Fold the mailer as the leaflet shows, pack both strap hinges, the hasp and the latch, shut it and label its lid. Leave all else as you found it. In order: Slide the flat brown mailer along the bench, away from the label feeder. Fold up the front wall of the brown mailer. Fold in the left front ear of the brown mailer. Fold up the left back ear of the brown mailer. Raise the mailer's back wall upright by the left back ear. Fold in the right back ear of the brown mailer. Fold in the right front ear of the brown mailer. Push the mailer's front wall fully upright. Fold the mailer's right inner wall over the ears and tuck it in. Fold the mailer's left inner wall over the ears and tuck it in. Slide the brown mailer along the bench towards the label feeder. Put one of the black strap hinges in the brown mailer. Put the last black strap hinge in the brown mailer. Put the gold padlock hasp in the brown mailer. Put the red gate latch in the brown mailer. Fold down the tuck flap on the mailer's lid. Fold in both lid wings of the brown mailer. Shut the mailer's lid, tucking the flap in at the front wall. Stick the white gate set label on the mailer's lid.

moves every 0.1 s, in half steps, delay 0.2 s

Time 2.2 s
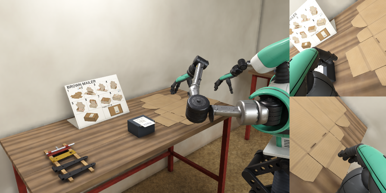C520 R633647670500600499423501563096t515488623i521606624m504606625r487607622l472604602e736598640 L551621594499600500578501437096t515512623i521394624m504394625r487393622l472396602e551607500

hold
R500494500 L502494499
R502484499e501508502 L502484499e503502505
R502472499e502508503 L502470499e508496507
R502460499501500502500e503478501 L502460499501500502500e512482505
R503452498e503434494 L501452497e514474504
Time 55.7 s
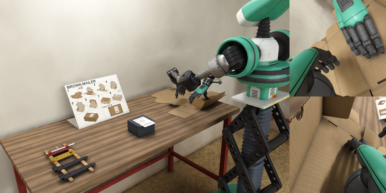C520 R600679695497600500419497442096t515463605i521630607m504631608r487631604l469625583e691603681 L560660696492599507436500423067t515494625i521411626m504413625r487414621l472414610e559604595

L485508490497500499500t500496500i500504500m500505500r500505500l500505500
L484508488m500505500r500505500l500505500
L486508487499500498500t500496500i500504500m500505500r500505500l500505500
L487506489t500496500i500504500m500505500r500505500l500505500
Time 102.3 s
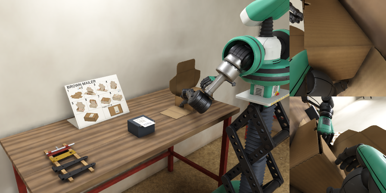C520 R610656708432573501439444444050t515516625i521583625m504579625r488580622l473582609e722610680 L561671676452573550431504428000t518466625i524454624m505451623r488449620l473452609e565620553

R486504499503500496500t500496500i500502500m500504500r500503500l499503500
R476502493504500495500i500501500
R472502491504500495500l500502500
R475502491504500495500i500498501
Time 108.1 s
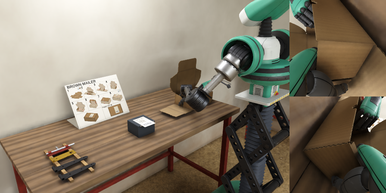C520 R606671710459586532427491432003t515540622i521558623m505559623r487560621l472561609e716602688 L560667673456579543431500428004t518470625i525453624m505449623r488446620l473448609e561616553

R503514496512500498500 L484428472477496479500t498516499i498479500m500484501r500483500l501478499
R503518498512502498500 L468438463481494483500t499515500i499480500m500483501r500481500l500483500
R503520498512500498500 L450458452486492487500t500515500i497480500m500482501r500485501l500486500
R504520500509500500500 L436480439490492490500t500516500i498481500m499480500r500482500l499488499
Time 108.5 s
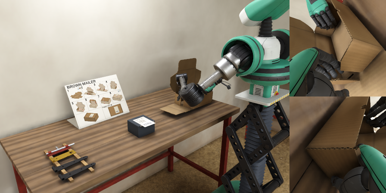C520 R606671709461583539427497432003t515540622i520558623m505558623r488559621l472560608e716601689 L558654667468591528432498427037t515484624i524431626m505432625r488430622l473425609e554609554

R504520500t505533481i500484493m499491497 L430496432493492492500t500516500i498482500m499480500r500483500l499488497
L428504428494492494500t500517497i499484499m500480500r500481499l499488495
L429506430494492494500t500514495i500486496m500483498r500485498l500488494
L430512432494492497500t500508497r500489498
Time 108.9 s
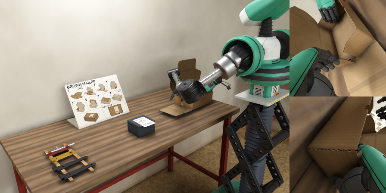C520 R606671709462582543426502432003t515540622i521558623m505558623r488558621l472560608e716601689 L545648653474595519436498423083t515504624i522405626m504407626r488407622l473407608e551602545

L433522434493490499500t500502499l499494496
L439534436492490502500
L444546437493490504500i500496498
L448556444493490508500
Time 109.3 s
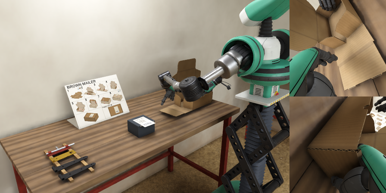C520 R606671709462582543426502433003t515540622i522558623m504558624r488558621l472560608e716601689 L530651638476596514441497419096t515517621i521395624m504391624r488391620l473395602e550595534

L455562452493492508500l500499500
L471560468496496505500
L488554486497498504500
L498534497
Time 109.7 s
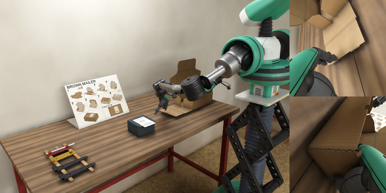C520 R606671709463582543426502433003t515540622i522558623m504558624r488558621l472560608e716601689 L519662624471595507447491415096t515516621i521395624m504390624r488391620l472393600e552593529

hold
hold
hold
hold
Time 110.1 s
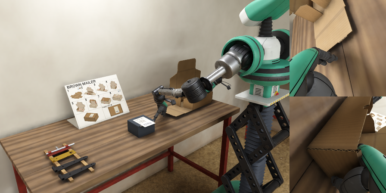C520 R606671709463582543426502433003t515540622i522558623m504558624r488558621l472560608e716601689 L517670622469595506448489415096t515516621i521395624m504390624r488391620l472392600e553595529

hold
hold
L499498503
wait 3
R504524500504498503500
R504528500506498503500
R504532500
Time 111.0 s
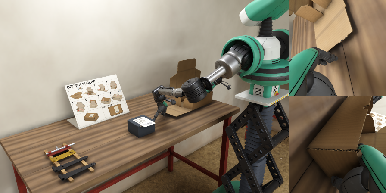C520 R606671709463582543426502433003t515540622i522558623m504558624r488558621l472560608e716601689 L517669622469595506448489415096t515516621i521395624m504390624r488391620l472392600e553595529

L500500504
R505534502
hold
hold
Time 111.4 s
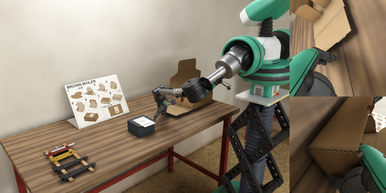C520 R606672709462581544426502433003t515540622i522558623m503558624r488558621l472560608e716601689 L517669622469595506448489415096t515516621i521395624m504390624r488391620l472392600e553595529

R504536500
hold
hold
hold
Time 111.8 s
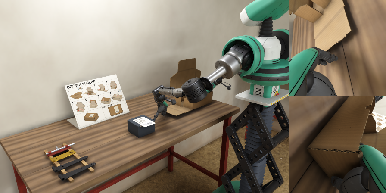C520 R606672709462581544426502433003t515540622i522558623m503558623r488558621l472560608e716601689 L518669622469595506448489415096t515516621i521395624m504390624r488391620l472392600e553595529

Rt504527487i498488496m501493498
R505536502502498503500t503521491i498492497m501495498r500498500
R505538502t502516493i499494498m501496499r500499500
Rt502513495i499496499m500497499l500501501
R504536500t502511496i500496499
R503536498t502510497i500497499m500498500
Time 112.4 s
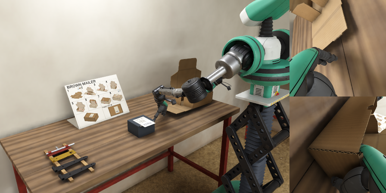C520 R606672709462581544426502433004t514539622i521558623m504558624r488558621l472560608e716601689 L518669622469595506448489415096t515516621i521395624m504390624r488391620l472392600e553595529

R503536498t502509498l500499500
R504536500t502508498i500498500
R504536500
Rt502508498l500499500
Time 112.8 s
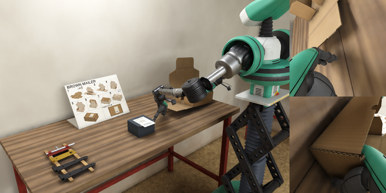C520 R606673709462581544426501432006t514538623i521559624m504558624r488557621l472561609e716602689 L518669622469595506448489415096t515516621i521395624m504390624r488391620l472392600e553595529

Rt502507498i500499500m500498500
hold
hold
R504536500506500506500m500499499l500499500
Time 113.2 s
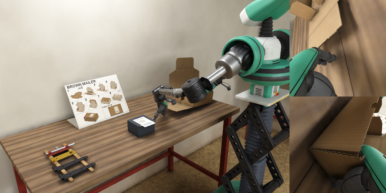C520 R606673709462582543426501432006t514537623i521558624m504558625r488557621l472559609e716602689 L517669622469595506448489415096t515516621i521395624m504390624r488391620l472392600e553595529

R504538500508498507500
R504540500510498506500t502507498
hold
R504538500
hold
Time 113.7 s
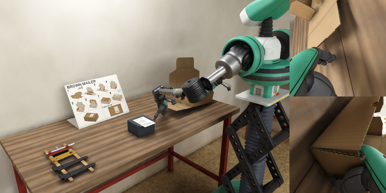C520 R606673709461581544426501432006t515538623i521559624m504559625r488557621l472559609e716602689 L518669622469595506448489415096t515516621i521395624m504390624r488391620l472392600e552595529

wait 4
R504534500t502516493i500494498m500496498r500499500l500499500
R504524500506498506500t504529486i500487495m501492497r500497499
R504518500t506535481i499483493m501490496r500496499
R503514498t506535480i499482492m501489495l500498499
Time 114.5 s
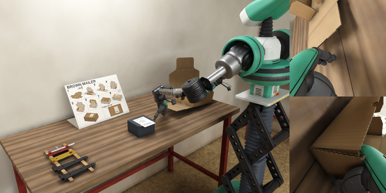C520 R606673709461581544426502432006t515538623i521559624m504559624r488557621l472558609e716602689 L517669622469595506448489415096t515516621i521395624m504390624r488391620l472392600e553595529

R503512498
R502510499r501496498 L500500500
hold
R501510497505500504500
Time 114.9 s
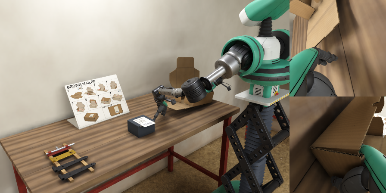C520 R606672710461581544427502432004t515540623i520559624m505558625r487557621l473556608e717601689 L517669623469595506448489415096t515516621i521395624m504390624r488391620l472392600e552595529

hold
hold
Rt504531483i500484494m500490496r500497499
R503516498508500502500t503524488i500488496m499493497r500498499
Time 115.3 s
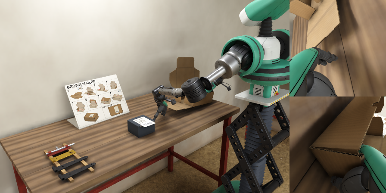C520 R606672710461580545427502432004t515540623i520559624m505558625r488557621l473556608e717601689 L517669622469595506448489415096t515516621i521395624m504390624r488391620l472392600e552595529

R503522496512500500500t502518492i499491497m499494498r500499500l500501501
R503526496t501515494i499493498m500495498
R503532498t501512495i499495498m500496498
R503534498t501510497i500496499m500497499
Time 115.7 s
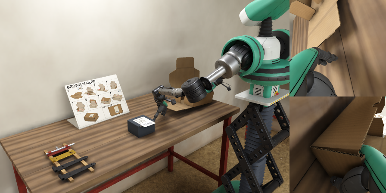C520 R606672710462580547427504432004t516539623i521559624m504558625r488557621l473556609e717601689 L517669622469595506448489415096t515516621i521395624m504390624r488391620l472392600e553595529

R504536500t501509497i500497499
R504538500t501508497m500498499
Rt501508497i500498499l500501500
Rt501508498
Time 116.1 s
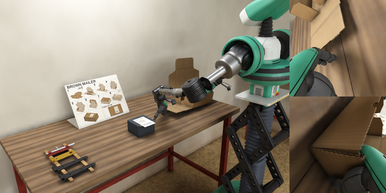C520 R606673709462580546427505432006t515538623i521559624m504558625r488556621l473557609e716602689 L517669622469595506448489415096t515516621i521394624m504390624r488391620l472392600e553595529

Rt501507498i500499500
hold
hold
hold
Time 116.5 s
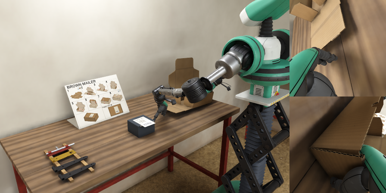C520 R606673709463580546427505432006t515537623i521558624m504558624r488556621l473558609e716602689 L518669622469595506448489415096t515516621i521394624m504390624r488391620l472392600e553595529

R507538501510500506500
R507540501512498505500
Rt501506498
R507538501
R507538501508500507500
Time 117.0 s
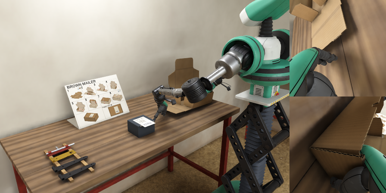C520 R606673709463580547427506432006t515537623i521559624m504558624r488556621l473558609e716602689 L517669622469595506448489415096t515516621i521394624m504390624r488391620l472392600e553595529

hold
R507540501
hold
hold
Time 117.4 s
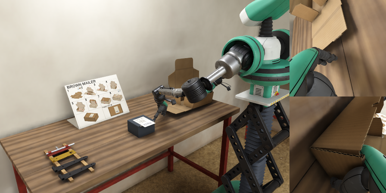C520 R606673709463580547427507432006t515537623i521558624m504558624r488556621l473558609e716602689 L517669622469595506448489415096t515516621i521394624m504390624r488391620l472392600e553595529

hold
R505538502510498506500
R504538500516498505500
R503538501521498504500
R503536501521498504500
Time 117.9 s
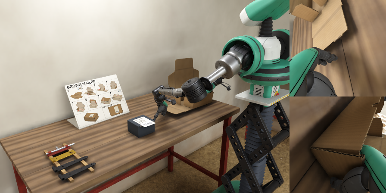C520 R605673709463580548427508432006t515537623i521558624m504558624r488556621l473558609e715602689 L517669622469595506448489415096t515516621i521394624m504390624r488391620l472392600e553595529

R504538503519498505500m500499500
hold
hold
hold
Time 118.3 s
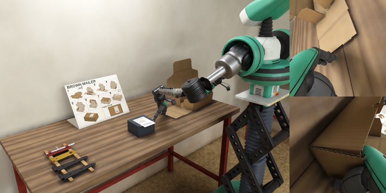C520 R605672709465577553428514432006t517537623i521559624m504558625r488556621l473558609e715603688 L517669622469595506448489415096t515516621i521394624m504390624r488391620l472392600e552595529

hold
hold
R507538505506500506500t499510497i500497499m501498499l500499500
R507536505497500499500t499511497
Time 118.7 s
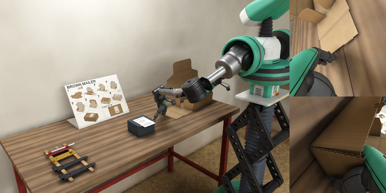C520 R605672709465577554428515432006t517537623i521559624m504558625r488556621l473558609e715603688 L517669622469595506448489415096t515516621i521394624m504390624r488391620l472392600e553595529

R506534506491500496500
R503532510485502494500m500498499
R503532510483502489500
R503532510480500484500
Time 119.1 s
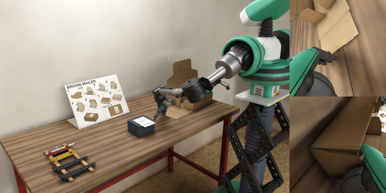C520 R605673709469582548428513432005t515537623i520557624m505557624r488556621l473557609e713602689 L518669622469595506448489415096t515516621i521394624m504390624r488391620l472392600e552595529

R505534509483500486500
R507534508491500491500
hold
hold
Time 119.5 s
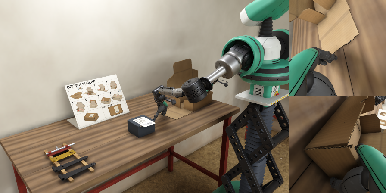C520 R604673709474589538428509431005t515536624i520556622m504557624r488556621l473557609e709602690 L517669622469595506448489415096t515516621i521393624m504390624r488391620l472392600e553595529

hold
hold
L516478528503508494500
L535456551507516487500
L548466569505516488500
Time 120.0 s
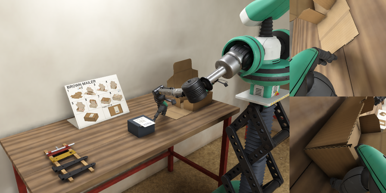C520 R604673709474589538428508431005t515536624i520556622m504557624r488556621l473557609e709602690 L518669622470595507448489415096t515516621i521393624m504390624r488391620l472392600e553595529

L554490580502514492500
L558500587501514493500
L558500587502512495500
L556500581502510495500
